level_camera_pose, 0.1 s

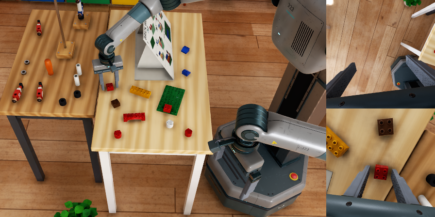R -190 1345 1176, 0 100 0, -96 0 -28, 54. L 238 962 514, 0 100 0, -44 0 90, 128. Base. Camera 1365, 4 79 61, 100 -5 0
R453836544500600500404500472054 L559741379500600500456500590128 B500500500

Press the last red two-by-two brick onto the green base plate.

L560740379
